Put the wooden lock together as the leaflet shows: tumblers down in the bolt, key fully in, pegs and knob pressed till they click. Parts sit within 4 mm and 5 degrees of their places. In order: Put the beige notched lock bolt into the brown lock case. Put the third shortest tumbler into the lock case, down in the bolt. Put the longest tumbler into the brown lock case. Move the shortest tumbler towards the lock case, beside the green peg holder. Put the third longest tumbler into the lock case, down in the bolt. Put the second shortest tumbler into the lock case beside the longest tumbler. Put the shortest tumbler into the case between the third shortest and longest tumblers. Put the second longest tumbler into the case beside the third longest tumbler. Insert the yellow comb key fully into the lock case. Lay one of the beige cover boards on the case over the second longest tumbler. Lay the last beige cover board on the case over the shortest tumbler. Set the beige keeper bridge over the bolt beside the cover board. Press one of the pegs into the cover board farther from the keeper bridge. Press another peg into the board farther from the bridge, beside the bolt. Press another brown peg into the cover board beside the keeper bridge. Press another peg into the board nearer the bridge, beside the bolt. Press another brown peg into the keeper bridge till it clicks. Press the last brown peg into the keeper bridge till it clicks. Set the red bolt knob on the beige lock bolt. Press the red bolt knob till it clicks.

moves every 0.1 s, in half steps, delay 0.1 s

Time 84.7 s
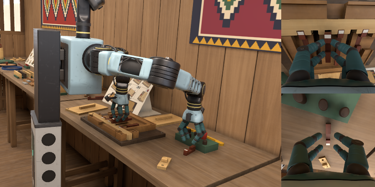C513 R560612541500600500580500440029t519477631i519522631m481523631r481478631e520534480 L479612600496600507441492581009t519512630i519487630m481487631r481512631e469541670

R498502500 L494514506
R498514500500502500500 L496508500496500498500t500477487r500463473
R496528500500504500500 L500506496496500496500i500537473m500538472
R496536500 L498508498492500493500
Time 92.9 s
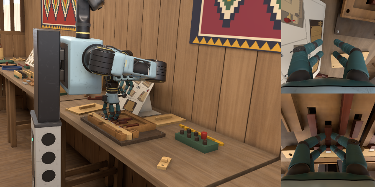C513 R467616614501600497560497420009t519488629i519513630m481513630r481488630e519545562 L479594675500600500428500431026t519521631i519479631m481479631r481521631e406533696

Rt500498500i500502500m500502500r500498500 L435524564500468500500t500501500
Rt500496500i500504500m500504500r500496500 L412532586500452500500
Ri500503500 L396540603500434500500
R498494496 L388542610502424500500
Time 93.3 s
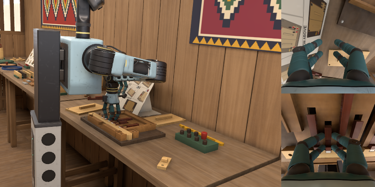C513 R467617614501600497560497420016t519484630i519516631m481516631r481484630e519545562 L469599686500600499443499418028t519523631i519478631m481477631r481523631e396533694

R498476496t500498500r500498500e500496500 L385542614502418500500e409500457
R502454494500502500500m500501500e506476498 L384542614502416502500e425500456
R519446483500506500500t500498501i500502500m500502500r500497500 L386542612502420502500e439502461
R542448469500514500500t500498501i500503500m500503500 L390540608502430502500
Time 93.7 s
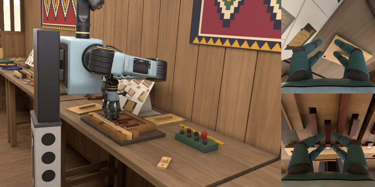C513 R468612614501600497560497420019t519482629i519517631m481518630r481483630e519544562 L451606705500600499485499401028t519522631i519478631m481477631r481523631e380533687

R576462445500524500500t500498501 L407534592502446500500
R606474425500534500500t500498501r500498501 L427526569502462500500
R625484411500544500500 L455514541
R633492403498552500500i500501500
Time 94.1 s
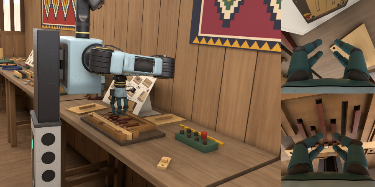C513 R480606605501600498548498412024t519480631i519520631m481520631r481480631e526539551 L436612720500600499515499401028t519522631i519478631m481477631r481523631e374532683

R635496401498558500500 L492500505
R635500401498562500500
R635502403498566498500
R635502403498568498500
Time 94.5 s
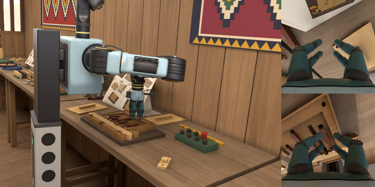C513 R502605590499600498518498402025t519479631i519521631m481520631r481479631e533536525 L434612722500600499517499401028t519522631i519478631m481477631r481523631e373532683

R635502403500570498500
R635502401500572498500
R635502401500574498500
R635502403500574498500
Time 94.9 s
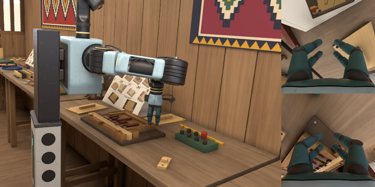C513 R524606575499600499478499402025t519479631i519521631m481520631r481479631e531535503 L434612722500600499517499401028t519522631i519478631m481477631r481523631e373532683

R637502404498574498500e469490426
R637502404498574498500
R637502402498572498500
R635502401500570498500
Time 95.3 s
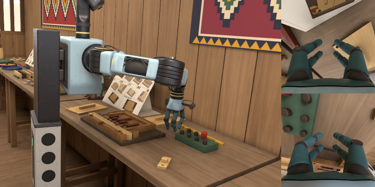C513 R546606560499600499441499419025t519479631i519521631m481520631r481479631e526534490 L434612722500600500517500401028t519522631i519478631m481477631r481523631e373532683

R635502401500568498500
R638502400500564498500
R638502400498560496500
R637502402498556496500
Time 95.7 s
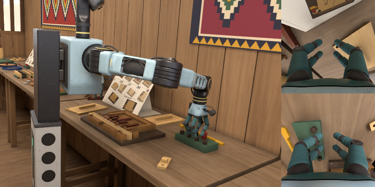C513 R569606544498600500415499447025t519479631i519521631m481520631r481479631e523535485 L434612721500600500517500401028t519522631i519478631m481477631r481523631e373532683

R631502405498550496500
R618502414498540498500
R593502431498530498500
R566500451498520496500
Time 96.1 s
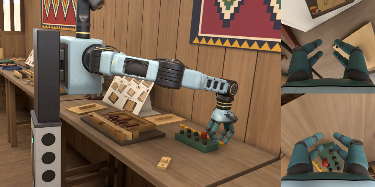C513 R590607530498600500404499471025t519479631i519521631m481520631r481479631e526536490 L434612721500600500517500401028t519522631i519478631m481477631r481523631e373532683

R536500471
hold
hold
hold
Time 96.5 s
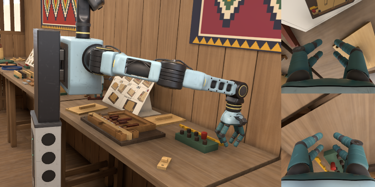C513 R596607525500600500403500477025t519479631i519521631m481520631r481479631e528537494 L434612721500600500517500401028t519522631i519478631m481477631r481523631e373532683

R500500498500500500500
hold
hold
hold
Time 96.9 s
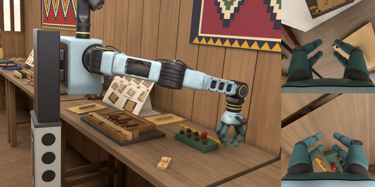C513 R596607525500600500403500477025t519479631i519521631m481520631r481479631e528537494 L434612721500600500517500401028t519522631i519478631m481477631r481523631e373532683

B501502505
B503508518
B507515536
B509520550
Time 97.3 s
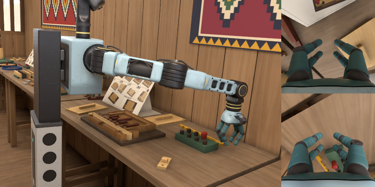C513 R598607533500600500404500474025t519479631i519521631m481520631r481479631e529537498 L429611723500600500520500402028t519522631i519478631m481477631r481523631e370532683

B509522554
B509520549
B507515537
B503507519
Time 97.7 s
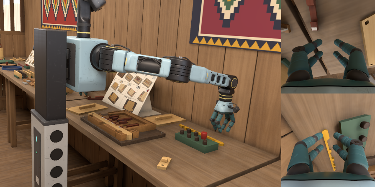C513 R600606571500600499409500459025t519479631i519521631m481520631r481479631e538537525 L404613734500600499535499406028t519522631i519478631m481477631r481523631e353532683

hold
hold
hold
hold
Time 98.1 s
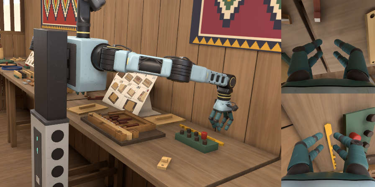C513 R601607574500600500409500458025t519479631i519521631m481520631r481479631e539537530 L401612733500600500537500407028t519522631i519478631m481477631r481523631e349532682

hold
hold
hold
hold
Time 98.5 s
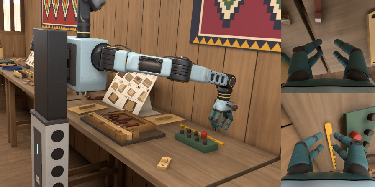C513 R600607575500600500409500458025t519479631i519521631m481520631r481479631e540537530 L401612733500600500537499407028t519522631i519478631m481477631r481523631e349532683

hold
hold
L515500511
L532498524
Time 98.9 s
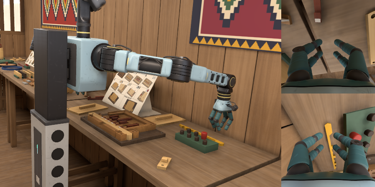C513 R600607575500600500409500458025t519479631i519521631m481520631r481479631e539537530 L401612733500600500537500407028t519522631i519478631m481477631r481523631e349532683

L563498545
L584496560
L590496563
L582496556
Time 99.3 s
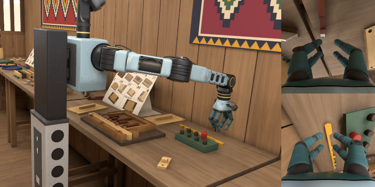C513 R600607575500600500409500458025t519479631i519521631m481520631r481479631e539537530 L411612741500600499537499407028t519522631i519478631m481477631r481523631e356533690

L559496540
L538498527
L519498513
hold
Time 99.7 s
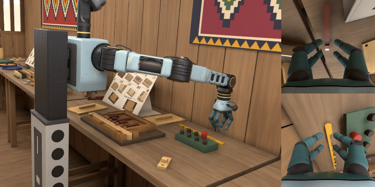C513 R600607575500600500409500458025t519479631i519521631m481520631r481479631e539537530 L421612748500600499537499407028t519522631i519478631m481477631r481523631e367534698

hold
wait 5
L498498500
hold
hold
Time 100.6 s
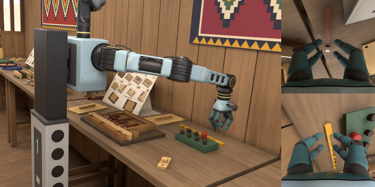C513 R600607574500600500409500458025t519479631i519521631m481520631r481479631e539537530 L422612748500600500537500407028t519522631i519478631m481477631r481523631e368534698

hold
L496514498
L494528498
L492538497
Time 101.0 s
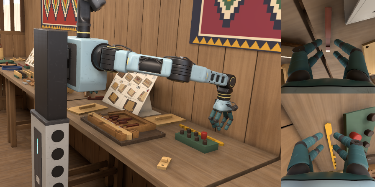C513 R600607574500600500409500458025t519479631i519521631m481520631r481479631e539537530 L421613749500600500537500407028t519522631i519478631m481477631r481523631e368534698

L494540498
L494536498502502500500
L498530498
L498518498
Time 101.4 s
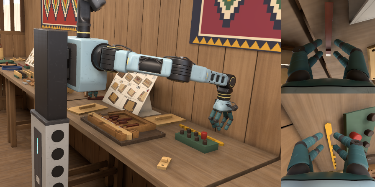C513 R600607575500600500409500458025t519479631i519521631m481520631r481479631e539537530 L421619749500600500536500407028t519522631i519478631m481477631r481523631e369535699

hold
L498502498
hold
hold
hold
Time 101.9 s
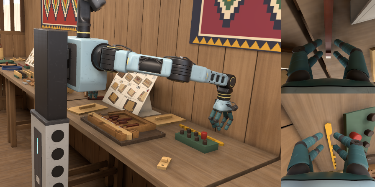C513 R600607574500600500409500458025t519479631i519521631m481520631r481479631e539537530 L421621748500600500536500407028t519522631i519478631m481477631r481523631e370536699

L502500498t500489500i500511500m500512500r500489500
hold
Lt500490500i500510500m500511500r500489500
L500500500t500493497i500511496m500512495r500488496
Lt500483491i500526486m500527485r500474486
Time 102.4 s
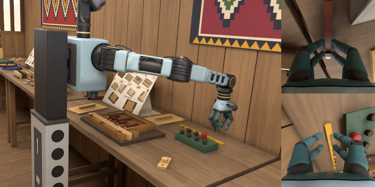C513 R600607574500600500409500458025t519479631i519521631m481520631r481479631e539537530 L421621748500600500536500407013t519514631i519485631m481486632r481515631e370536699

Lt500475484i500538474m500538473r500463474
Lt500477487i500535477m500535477r500466477
Lt500477487i500536475m500536475r500465476
Lt500475485i500539471m500539471r500463473
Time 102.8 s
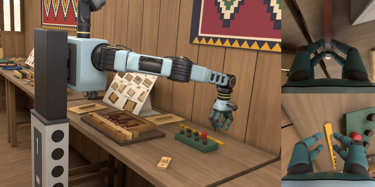C513 R600607575500600500409500458025t519479631i519521631m481520631r481479631e539537530 L421622749500600500536500407009t519512629i519487631m481487631r481513630e370536699

L500494498i500540470m500539470r500462472
L500472498500498500500r500462471
L500444494m500540470
L505404484
L510376469500498500500
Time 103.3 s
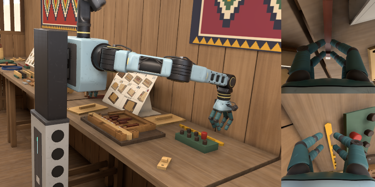C513 R600607575500600500409500458025t519479631i519521631m481520631r481479631e539537530 L421618749500600500536500407009t519512629i519487630m481487631r481512630e369535699

L522368439500496500500
L533378410498494500500
L545404381498494502500
L554432360498494502500
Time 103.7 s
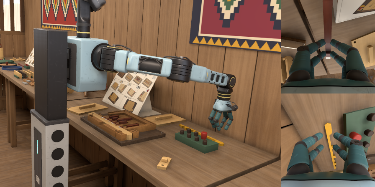C513 R600607574500600500409500458025t519479631i519521631m481520631r481479631e539537530 L424598741501600501538501408009t519512629i519487630m481487631r481512630e363533695

L561460344498494502500
L564480336498492500500
L564492332498492500500
L564496330496492500500
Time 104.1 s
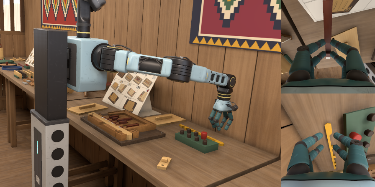C513 R600607574500600500409500458025t519479631i519521631m481520631r481479631e539537530 L434590717500600502542502409009t519512629i519487630m481487631r481512630e361532694

L564500330496492500500
Re500500502 L564500330496492500500e583498546
Re500500502 L564500332496490500500e609494550
L564500332498490500500i500540469m500540469e637488550
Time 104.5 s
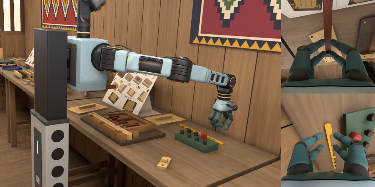C513 R600607574500600500409500458025t519479631i519521631m481520631r481479631e539537530 L445589690500600501546501411009t519512629i519487630m481487631r481512630e369532699

L562500332498490500500
L562500332498492500500
L562500330498492500500
L562500330496492500500e712492481
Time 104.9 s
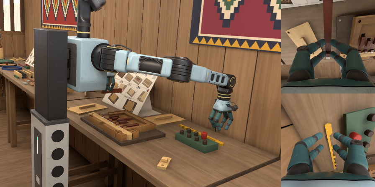C513 R601607574500600500409500458025t519479631i519521631m481520631r481479631e539537530 L456589664500600501551501414009t519512629i519487630m481487631r481512630e394531706

L563500328496492498500
L561500328496492498500
L561500328498492498500
L560504330498492498500
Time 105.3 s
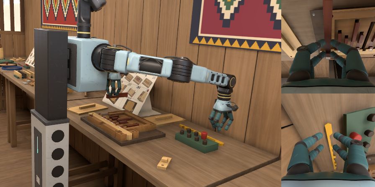C513 R601607574500600500409500458025t519479631i519521631m481520631r481479631e539537530 L467590637499600501555501416009t519512629i519487630m481487631r481512630e428529701

L560518332
L558534338496494498500
L548558359496494498500
L538574388
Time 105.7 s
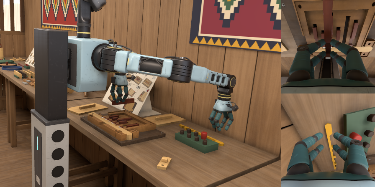C513 R601607574500600500409500458025t519479631i519521631m481520631r481479631e539537530 L478592610499600502558502418009t519512629i519487630m481487631r481512630e455531682

L523578425
L511568457496498498500
L503550480
L499534492
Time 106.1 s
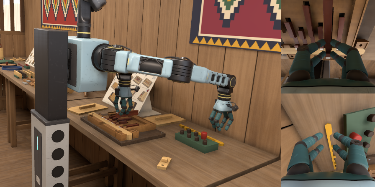C513 R601607574500600500409500458025t519479631i519521631m481520631r481479631e539537530 L483604595499600501559501420009t519512629i519487630m481487631r481512630e463538668

Li500541468m500540468r500461470
hold
L498502500
hold
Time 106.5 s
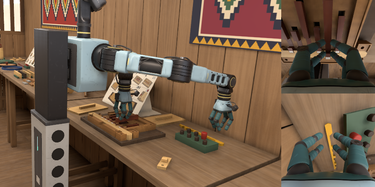C513 R601607574500600500409500458025t519479631i519521631m481520631r481479631e539537530 L483608594500600500560500420009t519512629i519487630m481487631r481512630e464540667

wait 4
L496500502
hold
hold
hold
Rt500495500i500505500m500506500r500495500 L496502498513500509500
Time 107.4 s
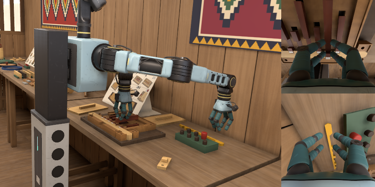C513 R601607574500600500409500458025t519479631i519521631m481520631r481479631e539537530 L483608595500600500560500420009t519512629i519487630m481487631r481512630e463540667

L496504494523502516500
L497506492523502516500
Rt500498500 L498508494
L496510498
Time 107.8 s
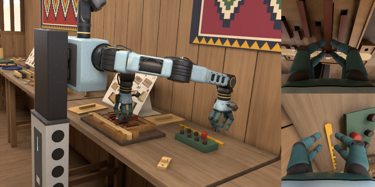C513 R601607574500600500409500458034t519475631i519525631m481525631r481475631e539537530 L483609594493599509559511420009t519512629i519487630m481487631r481512630e466540661

L496512502
L498510500498500498500
L502508496
L500510498494500496500
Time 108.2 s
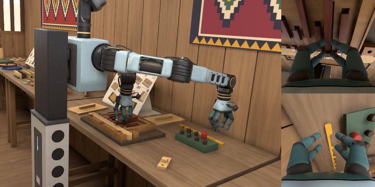C513 R601607574500600500409500458036t519474631i519526631m481526631r481474631e539537530 L483611594492599511558514420009t519512629i519487630m481487631r481512630e466540659

L496514504492500493500
L491514507
R496502502 L494512506
R494522502 L496508500496500498500t500475486i500541467
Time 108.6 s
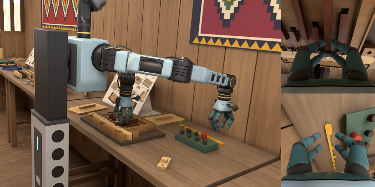C513 R601607574500600500409500458036t519474631i519526631m481526631r481474631e539537530 L483613594494600508559510420009t519512629i519487630m481487631r481512630e466541661

R494546502 L498506496496500498500
R494570502 L498508498492500493500
R496578500 L494510502491500491500
R496570500 L492510501490500493500
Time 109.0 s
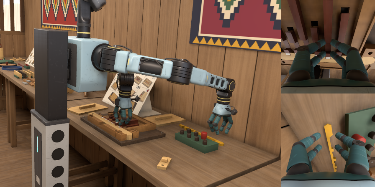C513 R600613574500600500409499458036t519474631i519526631m481526631r481474631e539540531 L483614594496600505559507420009t518512630i519487630m481487631r481512630e465542662

R496552500 L490508501
R496530500 L492504499
hold
hold
